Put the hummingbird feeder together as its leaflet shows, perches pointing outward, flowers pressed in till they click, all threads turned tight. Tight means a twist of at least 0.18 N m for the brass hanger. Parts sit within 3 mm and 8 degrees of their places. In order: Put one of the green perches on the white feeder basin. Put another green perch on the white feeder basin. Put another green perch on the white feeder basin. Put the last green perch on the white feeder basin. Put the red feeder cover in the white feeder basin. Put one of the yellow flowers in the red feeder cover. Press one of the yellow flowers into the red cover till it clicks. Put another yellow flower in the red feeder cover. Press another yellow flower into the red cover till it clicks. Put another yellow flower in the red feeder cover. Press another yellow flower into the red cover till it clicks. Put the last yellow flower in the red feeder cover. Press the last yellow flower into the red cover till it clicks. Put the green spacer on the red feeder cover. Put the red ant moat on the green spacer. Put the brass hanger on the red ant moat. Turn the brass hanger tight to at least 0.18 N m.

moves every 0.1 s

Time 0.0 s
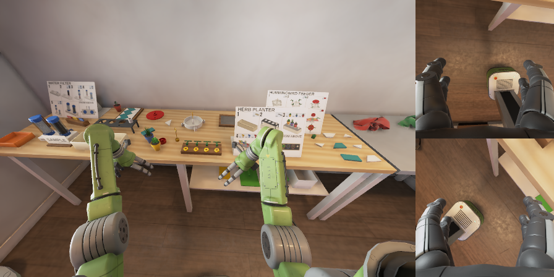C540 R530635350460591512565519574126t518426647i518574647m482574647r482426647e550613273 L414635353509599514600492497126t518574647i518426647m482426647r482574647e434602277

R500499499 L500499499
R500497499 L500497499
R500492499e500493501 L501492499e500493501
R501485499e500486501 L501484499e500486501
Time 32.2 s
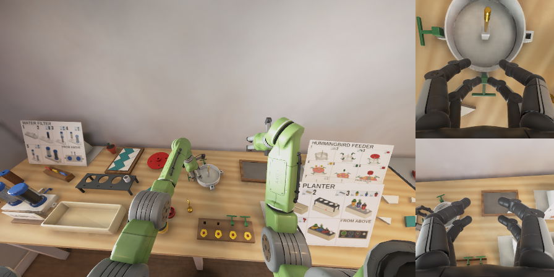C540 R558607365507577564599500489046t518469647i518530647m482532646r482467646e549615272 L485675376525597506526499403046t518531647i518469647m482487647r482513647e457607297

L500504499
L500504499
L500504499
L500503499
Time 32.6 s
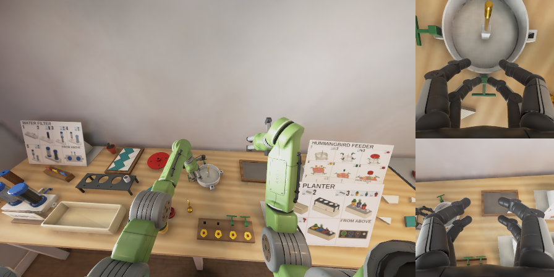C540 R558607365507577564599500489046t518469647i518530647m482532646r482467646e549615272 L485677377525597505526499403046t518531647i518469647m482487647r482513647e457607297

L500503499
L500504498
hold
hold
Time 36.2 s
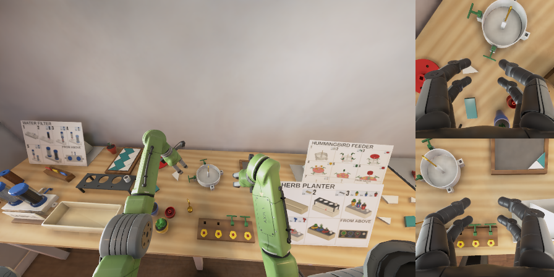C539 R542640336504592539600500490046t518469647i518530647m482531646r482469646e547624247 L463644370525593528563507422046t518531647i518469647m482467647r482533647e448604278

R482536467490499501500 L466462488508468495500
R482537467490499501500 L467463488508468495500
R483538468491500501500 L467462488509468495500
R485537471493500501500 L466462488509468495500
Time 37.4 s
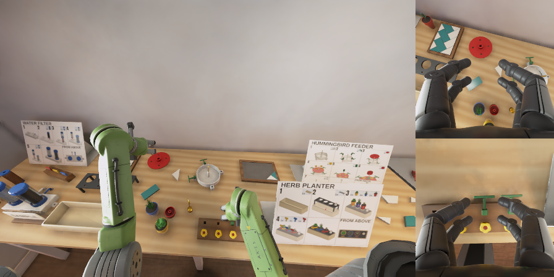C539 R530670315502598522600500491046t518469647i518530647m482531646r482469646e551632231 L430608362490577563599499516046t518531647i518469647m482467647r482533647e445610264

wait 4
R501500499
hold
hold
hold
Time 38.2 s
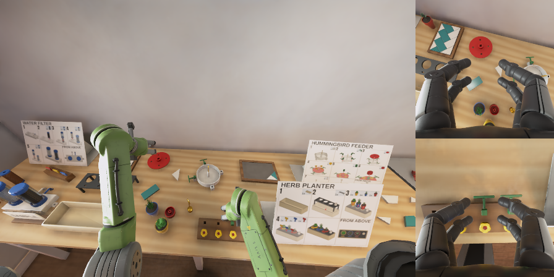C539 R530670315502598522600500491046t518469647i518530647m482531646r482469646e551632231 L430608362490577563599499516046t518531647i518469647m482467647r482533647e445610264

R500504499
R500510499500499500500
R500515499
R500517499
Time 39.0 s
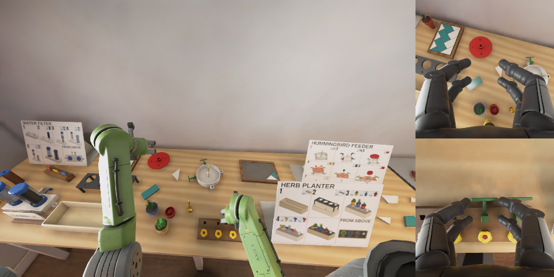C539 R530679315501598521600500493046t518469647i518530647m482531646r482469646e551635230 L430608362490577563599499516046t518531647i518469647m482467647r482533647e445610264

hold
hold
Rm500492502r500507502
Rm500492501r500508501
Rm500491501r500509501
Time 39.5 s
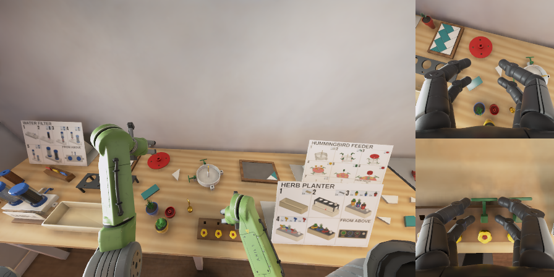C539 R530679315501598521600500493046t518469647i518530647m482525648r482475648e551635230 L430608362490577563599499516046t518531647i518469647m482467647r482533647e445610264

Rm500489499r500511499
Rm500489499r500511499
Rm500489498r500511498
Rm500489498r500511498
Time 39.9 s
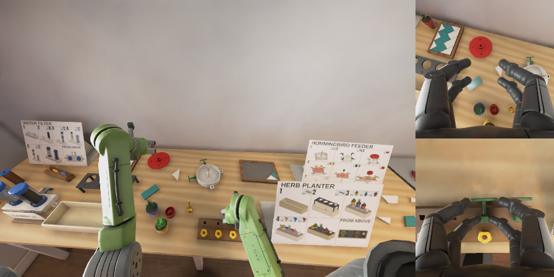C539 R530679315501598521600500493046t518469647i518530647m482514647r482486647e551635230 L430608362490577563599499516046t518531647i518469647m482467647r482533647e445610264

Rm500490498r500510498
Rm500488497r500512497
Rm500488496r500512496
hold
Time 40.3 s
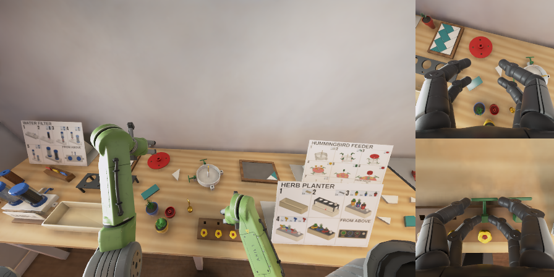C539 R530679315501598521600500493046t518469647i518530647m482512647r482487647e551635230 L430608362490577563599499516046t518531647i518469647m482467647r482533647e445610264

R500500499
R500499499
R500492499
R500483500
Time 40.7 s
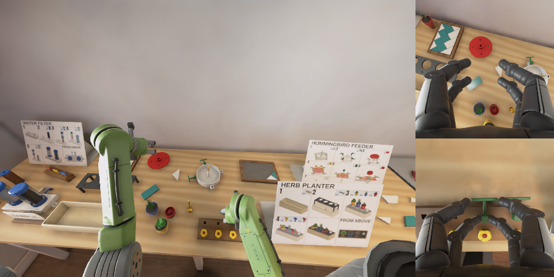C539 R530677315501598521600500493046t518469647i518530647m482512647r482487647e551635230 L430608362490577563599499516046t518531647i518469647m482467647r482533647e445610264

R498476503
R495471508500501500500
R491466516499506500500
R488464522498513501500
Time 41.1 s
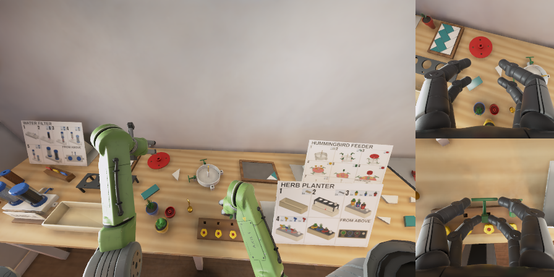C539 R527664321502598521599500487046t518469647i518530647m482512647r482487647e549631237 L430608362490577564599499516046t518531647i518469647m482467647r482533647e445610264

R488475522497525502500
R489489519496537503500
R491497516496542503500
R492498515496542503500
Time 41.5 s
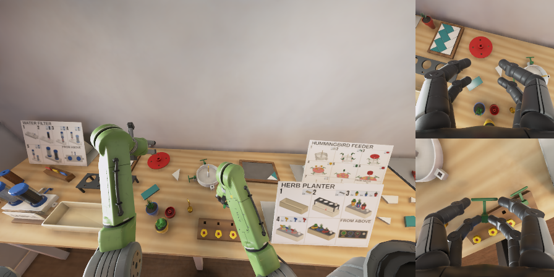C539 R523659328507599512578502437046t518469647i518530647m482512647r482487647e544627252 L430608362490577563599499516046t518531647i518469647m482467647r482533647e445610264

R492499515496542504500
R492499516496543504500
R492499515496542503500
R492499515497542502500
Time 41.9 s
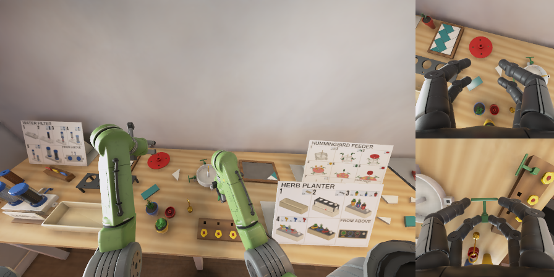C539 R519659335507600500525499403046t518469647i518530647m482512647r482487647e539624265 L430608362490577564599499516046t518531647i518469647m482467647r482533647e445610264

R492500515497543499500
R492499515497543497500
R492499515498542495500
R492499515498542494500
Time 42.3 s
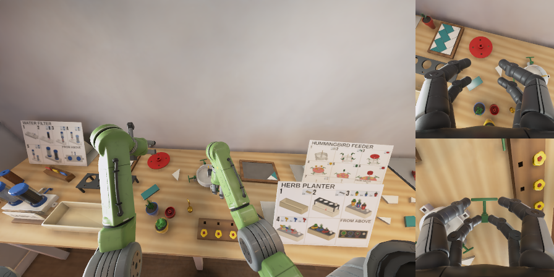C539 R516660342510599490461495408046t518469647i518530647m482512647r482487647e535618276 L430608362490577564599499516046t518531647i518469647m482467647r482533647e445610263

R492499515498542494500
R492499515498542494500
R492500516498543494500
R492502516498541494500
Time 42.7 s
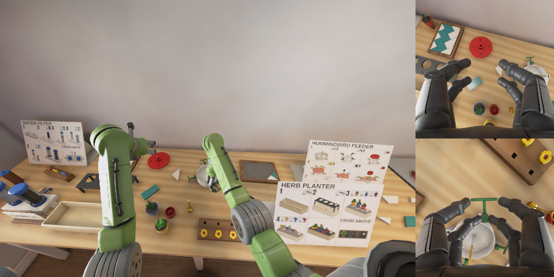C540 R512660349510597479414498450046t518469647i518530647m482512647r482487647e532610288 L430608361490577564599499516046t518531647i518469647m482467647r482533647e445610263

R491513518499531495500
R491524519500521497500
R494526513501510499500
R498520505501503500500
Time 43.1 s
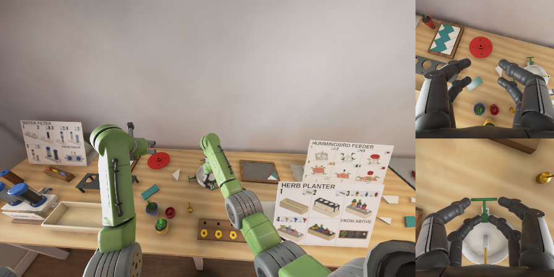C540 R509669356508596474403502474046t518469647i518530647m482512647r482487647e529614298 L430608361490577563599499516046t518531647i518469647m482467647r482533647e445610263

R500510500
Re502482497
Re502479497
R501500498
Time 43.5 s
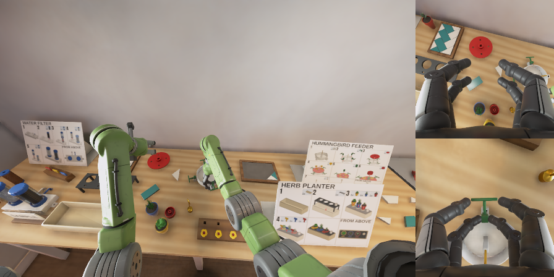C539 R509671356508597475403502474046t518469647i518530647m482512647r482487647e528617299 L430608361490577564599499516046t518531647i518469647m482467647r482533647e445610263

R501501498501500501500
R501502497501500502500
R502502496501500503500
R503502496501500503500
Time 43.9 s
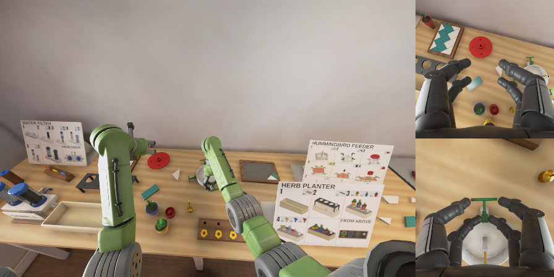C540 R509672355505597477403499475046t518469647i518530647m482512647r482487647e530619297 L430608361490577563599499516046t518531647i518469647m482467647r482533647e445610263

R502503497
R501504499e500499503
R500504501e499496503 Le500503503
R500504501e499497504
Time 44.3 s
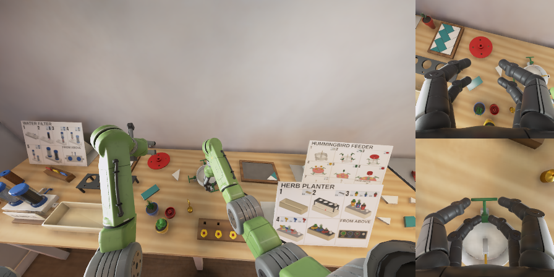C539 R509674356504597477403498474046t518469647i518530647m482512647r482487647e530619297 L430609361490577563599500516046t518531647i518469647m482467647r482533647e445611264

R500504501e499499504
R500504500e500500503
R501504498e500501502
R501504498e500502501
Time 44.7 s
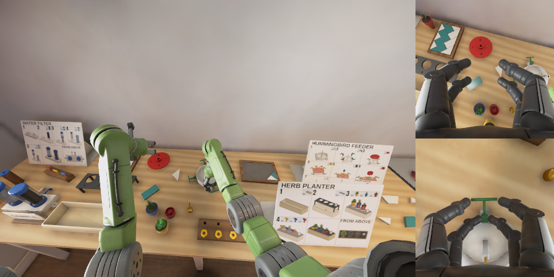C540 R509676356504597477403498474046t518469647i518530647m482512647r482487647e530619297 L430609361490577563599499516046t518531647i518469647m482467647r482533647e445611264

R501504498e500502501
R501504498
R500504499
R500504499
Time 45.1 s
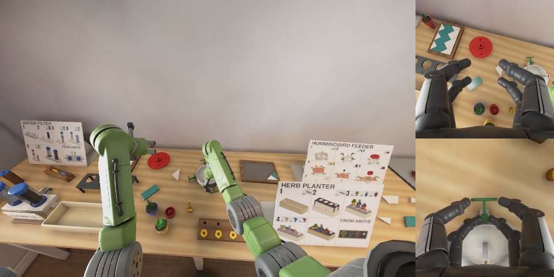C540 R509678356504597477403498474046t518469647i518530647m482512647r482487647e530620297 L430608361490577563599499516046t518531647i518469647m482467647r482533647e445611264

R501504499
R501503499
hold
R501501498
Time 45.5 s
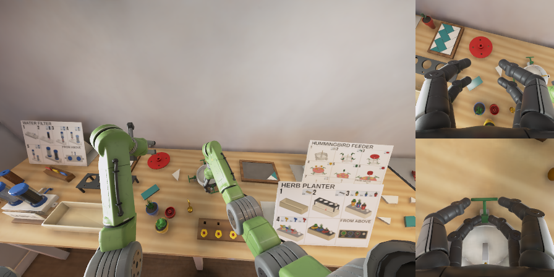C539 R509679356504597477403498474046t518469647i518530647m482512647r482487647e530621297 L430608361490577564599499516046t518531647i518469647m482467647r482533647e445611264

R501499499
hold
hold
hold
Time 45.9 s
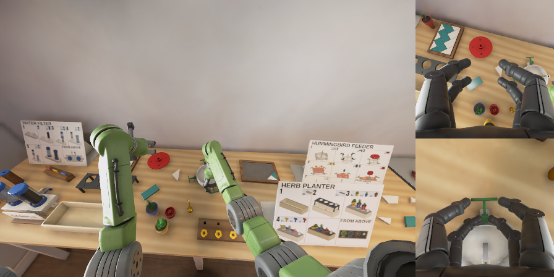C540 R509679356504597477403498474046t518469647i518530647m482512647r482487647e530621297 L430608361490577563599499516046t518531647i518469647m482467647r482533647e445611264

hold
hold
R500500498m500508500r500491500
Rm500507499r500493499
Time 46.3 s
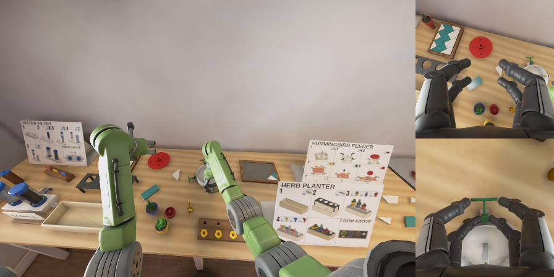C540 R509679356504597477403498474046t518469647i518530647m482514647r482485647e530621297 L430608361490577563599499516046t518531647i518469647m482467647r482533647e445611264

hold
Rm500508499r500492499
Rm500510500r500490500
Rm500511500r500489500
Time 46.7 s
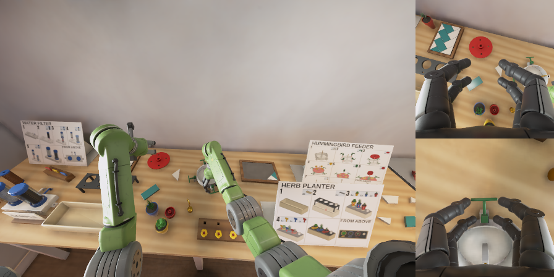C540 R509679356504597477403498474046t518469647i518530647m482524646r482475646e530621296 L430608361490577563599499516046t518531647i518469647m482467647r482533647e445611264

Rm500510500r500491500
Rr500494500
Rm500504500
hold
hold
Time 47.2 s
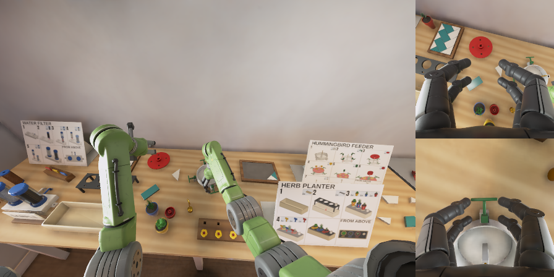C540 R509679356504597477403498474046t518469647i518530647m482532646r482468646e530621297 L430608361490577563599499516046t518531647i518469647m482467647r482533647e445611264

R502491498m500498500r500501500
R503483496
R507476493
R511470488500499500500r500501500
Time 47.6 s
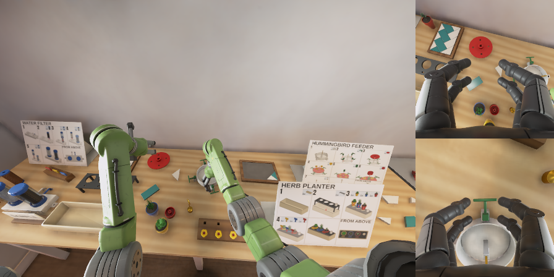C540 R510673354504597477403498474046t518469647i518530647m482531646r482468646e531619295 L430608361490577563599499516046t518531647i518469647m482467647r482533647e445611264

R515465482500493501500
R519464478500486502500
R520476478501475503500
R518489480502464504500
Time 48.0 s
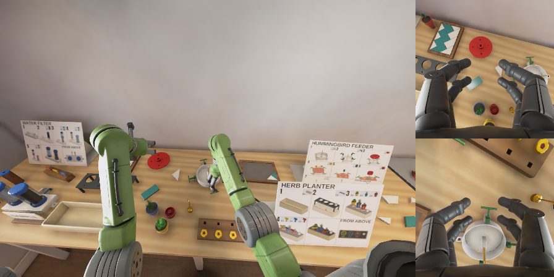C540 R517660346505598481411496455046t518469647i518530647m482531646r482469646e535611285 L430608361490577563599499516046t518531647i518469647m482467647r482533647e445611264

R517498481503459504500
R516500482503458504500
R516500482503457505500e511499469 Le500501501
R516499482504458505500e512505470
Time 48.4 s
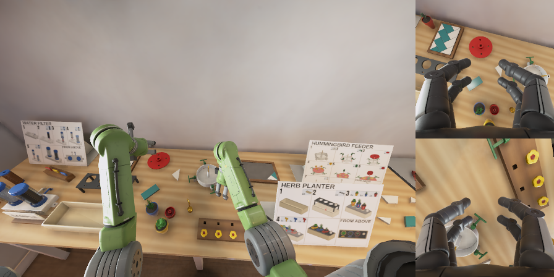C540 R524660339507599491455495411046t518469647i518530647m482531646r482469646e540612271 L430609362490577563599499516046t518531647i518469647m482467647r482533647e445611264

R516499481504459504500
R516500481503458503500
R516499482503458501500
R516501482503458499500
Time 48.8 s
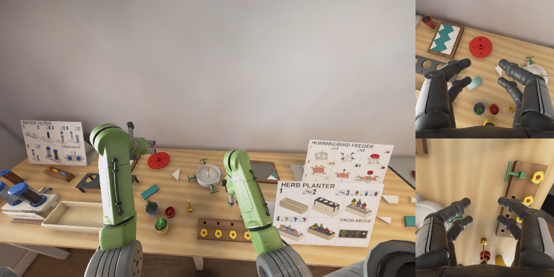C539 R530658332505600501516500401046t518469647i518530647m482531646r482469646e544614258 L430608362490577563599499516046t518531647i518469647m482467647r482533647e445611265

R515501482504458497500
R515500482504458496500
R515500481504458495500
R516500482505459495500
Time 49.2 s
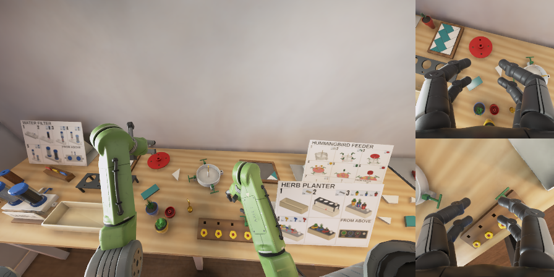C539 R537659324506599511572503431046t518469647i518530647m482531646r482469646e547616244 L430608362490577563599499516046t518531647i518469647m482467647r482533647e445611265

R516500482504459496500
R516502481504460496500
R516512481504468497500
R517522481502477497500
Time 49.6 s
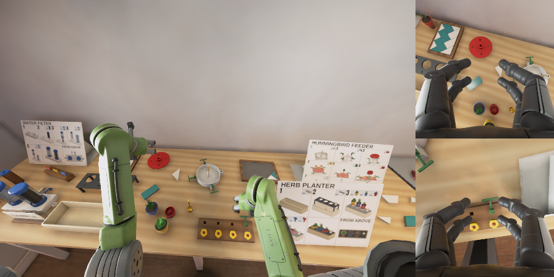C539 R544661317502598521598502481046t518469647i518530647m482531646r482469646e548617229 L430608362490577563599499516046t518531647i518469647m482467647r482533647e445611265

R512524486501488498500
R506520493
R502511497500500500500
hold
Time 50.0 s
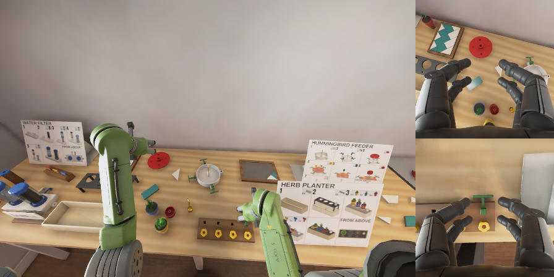C539 R547669313502598522600500492046t518469647i518530647m482531646r482469646e548621224 L430608362490577563599499516046t518531647i518469647m482467647r482533647e445611265

R500500499
hold
R500500499
R499505500
R498510501
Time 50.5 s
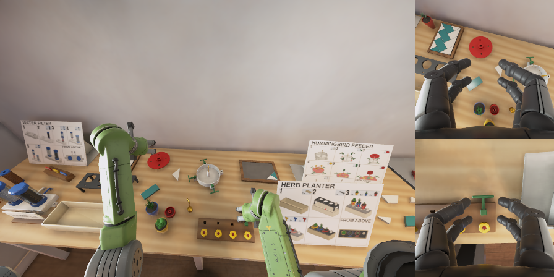C539 R547671314502598522600500492046t518469647i518530647m482531646r482469646e548621224 L430608362490577563599499516046t518531647i518469647m482467647r482533647e445611265

R497515500500499500500
R498518500
R500517500
R500513499
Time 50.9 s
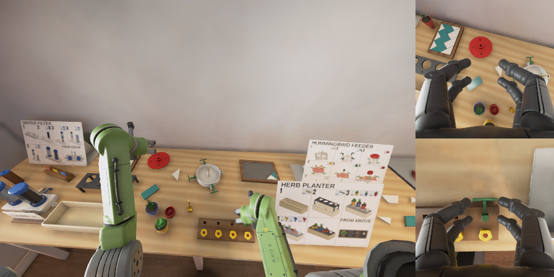C539 R546678314502598521600500492046t518469647i518530647m482531646r482469646e548624224 L430608362490577563599499516046t518531647i518469647m482467647r482533647e445611265

R500507499
hold
hold
Rm500492500r500507500
Rm500492501r500509501
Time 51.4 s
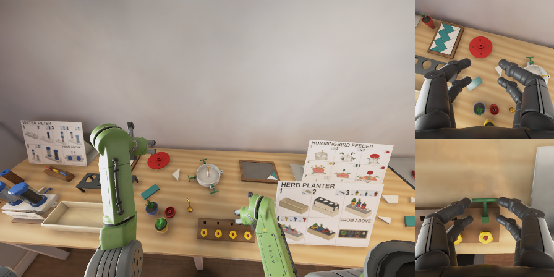C539 R546679314502598521600500492046t518469647i518530647m482528646r482472647e548625224 L430608362490577563599499516046t518531647i518469647m482467647r482533647e445611265

Rm500492501r500509501
Rm500491500r500509500
Rm500490499r500510499
Rm500490499r500511499
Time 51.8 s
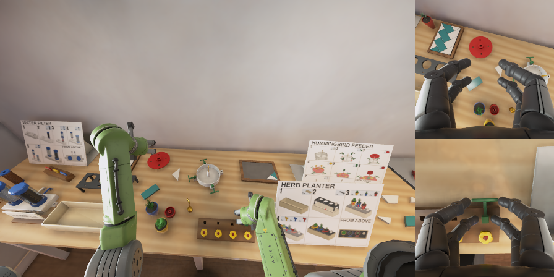C539 R546679314502598521600500492046t518469647i518530647m482517647r482483647e548625224 L430608362490577563599499516046t518531647i518469647m482467647r482533647e445611265

Rm500490498r500511498
Rm500490498r500511498
Rm500489498r500512497
Rm500489497
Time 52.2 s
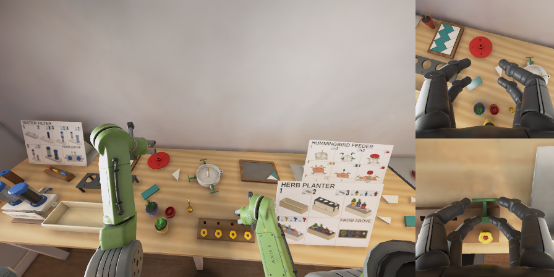C539 R546679314502598522600500492046t518469647i518530647m482513647r482488647e548625224 L430608362490577563599499516046t518531647i518469647m482467647r482533647e445611265

hold
Rm500489496
R500499499
R500492499
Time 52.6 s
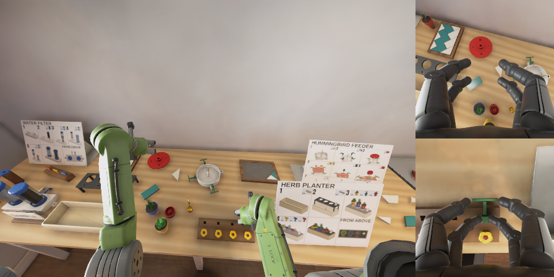C539 R546679314502598521600500492046t518469647i518530647m482513647r482488647e548625224 L430608362490577563599499516046t518531647i518469647m482467647r482533647e445611265

R500484500e500503503 Le500499500
R499476503
R498472509500501500500
R495467519500503500500
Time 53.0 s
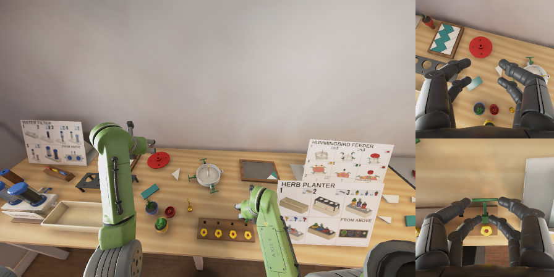C539 R545667317502598522600500491046t518469647i518530647m482513647r482488647e548623227 L430607362490577564599499516046t518531647i518469647m482467647r482533647e445610265

R492467529500507500500
R489475539500515500500
R487486547500523499500
R485494551501528499500
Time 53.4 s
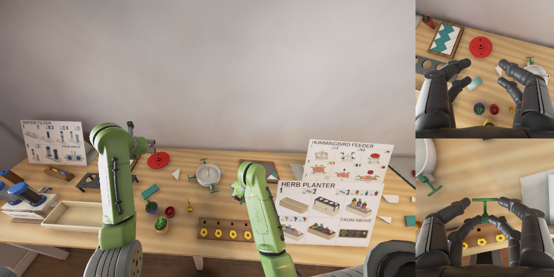C539 R541658335509598520594499466046t518469647i518530647m482513647r482488647e547621247 L430607362490577564599500516046t518531647i518469647m482467647r482533647e445610265

R485498552502530499500
R485499552502530500500
R485499552502530500500
R485499552502531499500
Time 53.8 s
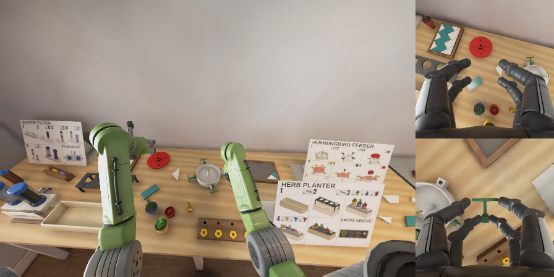C539 R535658358518597514569498428046t518469647i518530647m482513647r482488647e541618273 L430607362490577564599500516046t518531647i518469647m482467647r482533647e445610265

R485500552503531499500
R486501551503529499500
R488503550503527499500
R489513543503520500500
